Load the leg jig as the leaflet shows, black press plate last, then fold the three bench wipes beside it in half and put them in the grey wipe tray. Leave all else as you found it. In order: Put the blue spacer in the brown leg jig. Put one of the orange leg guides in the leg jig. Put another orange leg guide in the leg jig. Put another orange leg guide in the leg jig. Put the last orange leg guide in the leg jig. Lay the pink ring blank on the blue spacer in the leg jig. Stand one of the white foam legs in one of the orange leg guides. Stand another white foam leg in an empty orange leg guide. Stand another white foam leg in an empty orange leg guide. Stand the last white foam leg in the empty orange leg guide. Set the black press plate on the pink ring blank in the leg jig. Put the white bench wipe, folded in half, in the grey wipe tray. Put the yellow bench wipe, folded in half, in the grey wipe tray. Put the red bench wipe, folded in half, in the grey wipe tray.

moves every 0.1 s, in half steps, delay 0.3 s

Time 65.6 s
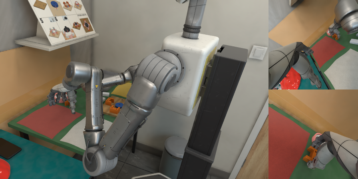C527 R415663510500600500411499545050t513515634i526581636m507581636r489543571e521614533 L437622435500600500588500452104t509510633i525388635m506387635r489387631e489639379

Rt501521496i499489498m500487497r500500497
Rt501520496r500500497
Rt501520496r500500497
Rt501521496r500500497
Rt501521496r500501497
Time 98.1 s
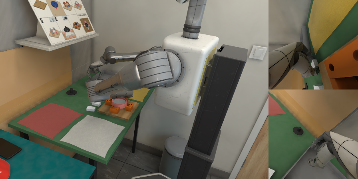C527 R442649579500600499400500508040t514523634i526579635m506579635r489543572e556592579 L472667555433574501499500400018t515473634i516424635m507453580r489457571e473606450

Lt500501500i500499500
Lt500493498i501507498m500500499r500500499
Lt501486496i502514496m500500496r500500497
Lt502481494i503519494
Lt501482494i502517495m500500496r500500497
Lt501483495m500500497r500500497
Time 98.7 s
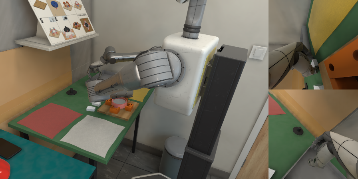C527 R442649579500600499400500508040t514523634i526579635m506579635r489543572e556592579 L472667555433574501499500400014t515470634i517426635m507453580r489457571e473606450

Lt501484496m500500497r500500497
Lt501484496i502515496m500500497r500500497
Lt501484496i502515496m500500497r500499497
Lt501484495i502515496m500500497r500499497
Lt501484495i502516495m500500497r500499497
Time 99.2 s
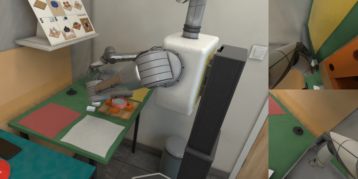C527 R442649579500600499400500508040t514523634i526579635m506579635r489543572e556592579 L472667555433574501499500400007t516466633i517431634m507453574r489456566e473606450

Lt500487496i501513496m500499497
Lt500490497i501511497r500499498
Lt500491498i502509498m500499498
Lt499492498i501508498m500499499r500498499
Lt499493498i501507498
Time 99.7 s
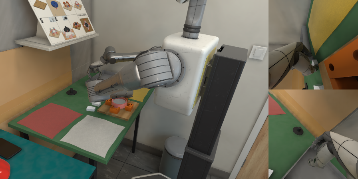C527 R442649579500600499400500508040t514523634i526579635m506579635r489543572e556592579 L472667555433574501499500400006t516464633i517432634m507453569r489455562e473606450

Lt500493498
Lt499493498i501506498
Lt499493498
Lt499494498
L501488497t499494499i501506499
L501468497t499494498
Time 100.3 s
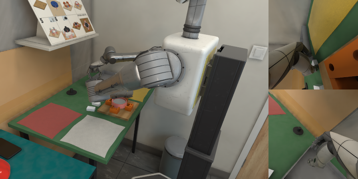C527 R442649579500600499400500508040t514523634i526579635m506579635r489543572e556592579 L472667555433574501499500400008t516465634i517431635m507451568r489453560e473606450

L502450496502498499500t499493498
L506440491506496494500t499493498i501507498
L508442487508490487500t499493498i501508498
L511456483512486482500t499493498e487498487
L512470482515484479500t499493498
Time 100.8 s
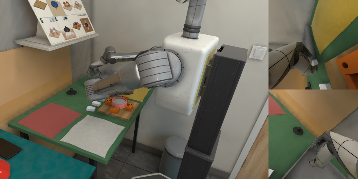C527 R442649579500600499400500508040t514523634i526579635m506579635r489543572e556592579 L472660555434575501500501400009t516466634i517430635m507451568r489453560e471605450

L514476481516484477500t499493498
L514480481516484477500t499493498
L514482481516484477500t499493498
L514482481516482477500t499493498
L514482481517482479500t499493498
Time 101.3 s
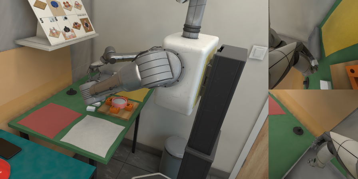C527 R442649579500600499400500508040t514523634i526579635m506579635r489543572e556592579 L476650551449586504514513402009t516466634i517431635m507451568r489453560e467606445

L514482481517484479500t499492498
L516482480516484477500t499492498
L513482480516484477500t499492498e507522478
L513482480516484477500t499493498e509522477
L516484480516484477500t499493498e515526479
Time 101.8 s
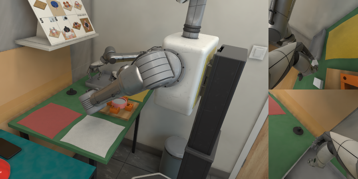C527 R442649579500600499400500508040t514523634i526579635m506579635r489543572e556592579 L481646547468594512533523408009t516466634i517431635m507451568r489453560e469614437

L516486480516484477500t498493498
L516490480516484477500t498493498
L514492481516484477500t498493498
L516494480517484479500t498492498
L516496480517482479500t498492498
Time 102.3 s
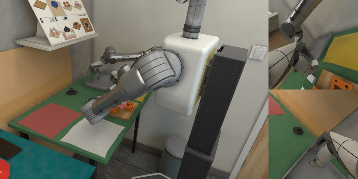C527 R442649579500600499400500508040t514523634i526579635m506579635r489543572e556592579 L485642542486596523552527419009t516466634i517431635m507451568r489453560e473621430

L516500480516482477500t498492498
L516502480516484477500t498493498e527528473
L516502480516484477500t498493498
L515502479516484477500t498493498
L515500479516484477500t498492498
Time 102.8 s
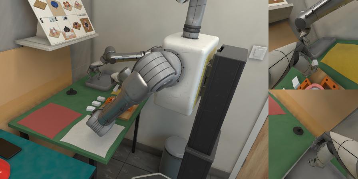C527 R442649579500600499400500508040t514523634i526579635m506579635r489543572e556592579 L490641538502593537570526433009t516466634i517431635m507451568r489453560e481631423

L516500480516484477500t498492498
L516502480516484477500t498492498
L517504479517484479500t498493498
L517504479517484479500t498493498
L516504480516484477500t498493498e546520472
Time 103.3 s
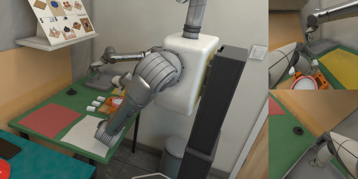C527 R442649579500600499400500508040t514523634i526579635m506579635r489543572e556592579 L494642534515584552583518448009t516466634i517431635m507451568r489453560e491639415

L514504481516484477500t498492498e543516474
L515506483514486481500t498492498e541514475
L510510486510490486500t498493498
L506516491507494493500t498493498
L504516495t498493498
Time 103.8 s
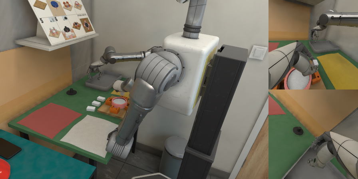C527 R442649579500600499400500508040t514523634i526579635m506579635r489543572e556592579 L498642530521572566592508462009t516466634i517431635m507451568r489453560e505645407

L502508496502498499500t497492498
Lt497492498
Lt497492498
Lt497493498
Lt497493498
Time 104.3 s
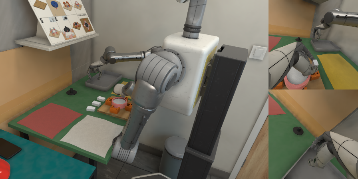C527 R442649579500600499400500508040t514523634i526579635m506579635r489543572e556592579 L500646528522567571595503467009t516466634i517431635m507451568r489453560e511647403

Lt497492498
Lt497492498
Lt497492498
L502498499t497493498
L500498500t497493498
L500500500t497492498
L500504500t497492498
L501508497t497492498
L501508497t497493498
L501508497t497493498
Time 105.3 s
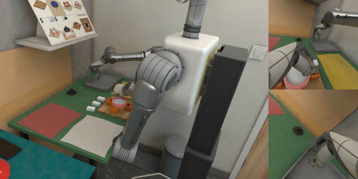C527 R442649579500600499400500508040t514523634i526579635m506579635r489543572e556592579 L500646529522567571594503467009t516466634i517431635m507451568r489453560e511647403

L501508497t497492498
L501510497t497492498
L501510497t497492498
L501510497t497493498
L501508497t497493498
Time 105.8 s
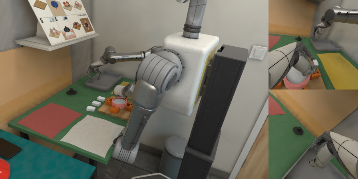C527 R442649579500600499400500508040t514523634i526579635m506579635r489543572e556592579 L500649529522567571594503467009t516466634i517431635m507451568r489453560e512647402

L501508497t496492498
L501508497t496492498
L501508497t496492498e490500499
L501510497t496492498e490500499
L501510497t496492498e497500499
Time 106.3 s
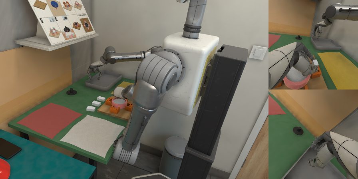C527 R442649579500600499400500508040t514523634i526579635m506579635r489543572e556592579 L500652529522567571594503467009t516466634i517431635m507451568r489453560e513647401

L502508499t496492497
L502508499t496492497
L501508497t496493498
L501506497t496493498
L501502497t496493498
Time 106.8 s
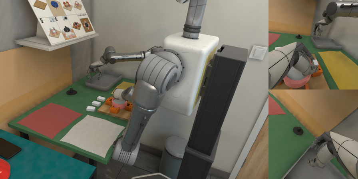C527 R442649579500600499400500508040t514523634i526579635m506579635r489543572e556592579 L500654529522567571595503467009t516466634i517431635m507451568r489453560e512648400

Lt496492498
Lt496492498
Lt496492498
Lt496492498
Lt496492498
Lt498496499i501504499
Lt500500499i500501500
Lt500501500i500499500
Lt500501500
Lt500501500i500499500
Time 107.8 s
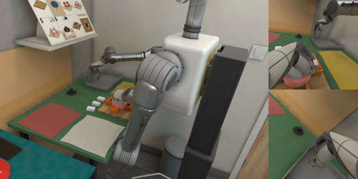C527 R442649579500600499400500508040t514523634i526579635m506579635r489543572e556592579 L500656529522567571595503467009t516467634i517431635m507451568r489453560e513648400

Lt500501500i500499500
Lt499506500i500496500m500500501
Lt499509500i500493500m500501506r500502505
Lt498511500i500493500m500502508
Lt499509501i500497500m500502508r500501506
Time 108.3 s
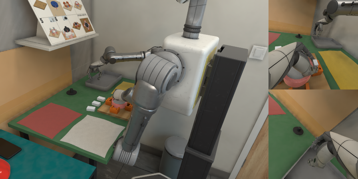C527 R442649579500600499400500508040t514523634i526579635m506579635r489543572e556592579 L500656529522567571595503467012t516468634i517428635m507451568r489453560e513648400

Lt499507501m500500506r500501506
Lt500501500i500501500m500500504r500501505
Lt501497500r500501504
hold
Lm500500501
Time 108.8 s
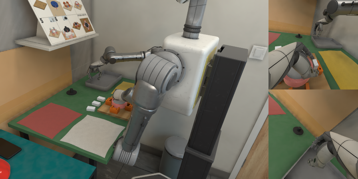C527 R442649579500600499400500508040t514523634i526579635m506579635r489543572e556592579 L500656529522567571595503467026t514480634i517421635m507454577r489455567e513648400

Lt500499500
hold
L501488497
L501470497
L499456498498504504500
L494450502495510508500
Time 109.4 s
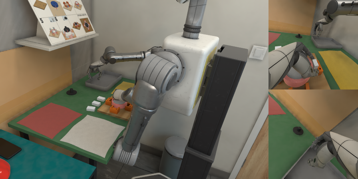C527 R442649579500600499400500508040t514523634i526579635m506579635r489543572e556592579 L500656529522567571595503467023t514477634i517422635m507454580r489456571e513648400

L488458500493514514500i500499500e444484520
L484470501490516521500e433480518
L483482504488520522500
L482490505488520522500
L483492504488520522500
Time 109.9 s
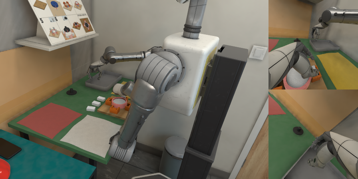C527 R442649579500600499400500508040t514523634i526579635m506579635r489543572e556592579 L498646529522571567592508461023t514477634i517422635m507454580r489456571e506646403

L482492502488520522500
L482492502489522524500
L482494502489522524500
L483494504488520522500
L483494504490520521500e444462513
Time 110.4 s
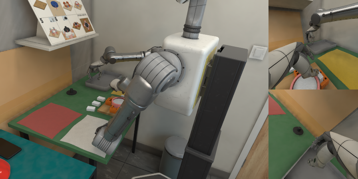C527 R442649579500600499400500508040t514523634i526579635m506579635r489543572e556592579 L493644530517582555580521444023t514477634i517421635m507453580r489456571e489639407

L485494503490520521500e443460511
L484494501488520522500
L484496501488520522500
L483498504488520522500
L483498504489520524500
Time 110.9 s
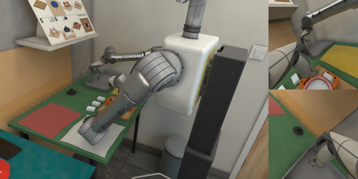C527 R442649579500600499400500508040t514523634i526579635m506579635r489543572e556592579 L488643531508590543562530427023t514477634i517421635m507453580r489456571e474630409

L485500503489520524500
L485502503488520522500
L485504503488520522500
L485506503488522522500
L484508501488522522500
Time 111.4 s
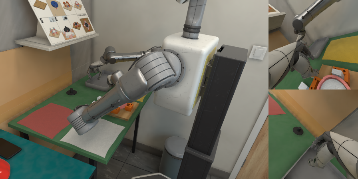C527 R442649579500600499400500508040t514523634i526579635m506579635r489543572e556592579 L483643532495594533540532414023t514477634i517421635m507453580r489456571e463620413

L482508502490520521500e470458512
L484510501490520521500e472458516
L487510502488520522500
L485510503488520522500
L485508503488520522500
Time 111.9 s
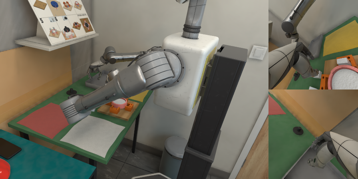C527 R442649579500600499400500508040t514523634i526579635m506579635r489543572e556592579 L478646533480595525516528405023t514477634i517421635m507453580r489456571e455610416

L484510501488520522500
L484510501488520522500
L484510501491520523500
L486512500491520523500
L486516500488520522500
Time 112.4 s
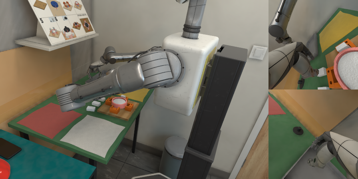C527 R442649579500600499400500508040t514523634i526579635m506579635r489543572e556592579 L473649534464591519492518402023t514477634i517421635m507453580r489456571e449600421

L487522502489518519500
L490530499491514515500
L494534499495510510500e505500511
L499532498
L501522497
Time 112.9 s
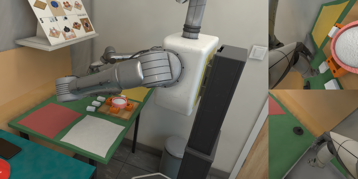C527 R442649579500600500400500508040t514523634i526579635m506579635r489543572e556592579 L468654535449584519472504404023t514477634i517421635m507453580r489456571e447593425

L501510497
L501500497500500500500
hold
hold
hold
